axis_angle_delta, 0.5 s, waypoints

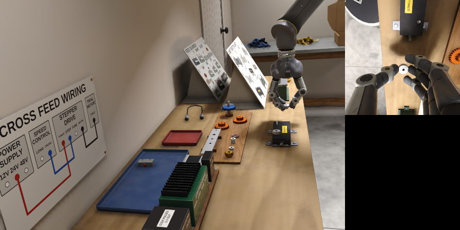R 518 -276 76, 0 0 -100, 92 39 0, 20, tips 0 -20 176, 30 14 176, 0 23 179, -30 14 176. Base. Camera -36 990 520, 64 -70 -32, -76 -64 -11

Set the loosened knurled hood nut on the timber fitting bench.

position: 0.0 -0.5 -5.2; rotation: -0.03 0.01 -1.00 16.3; gripper: 0.6; thumb: 0.0 0.8 -0.3; index: 0.0 0.1 0.0; middle: 0.0 -1.4 -0.5; ring: 0.0 0.1 0.0
base: 0.0 0.0 0.0
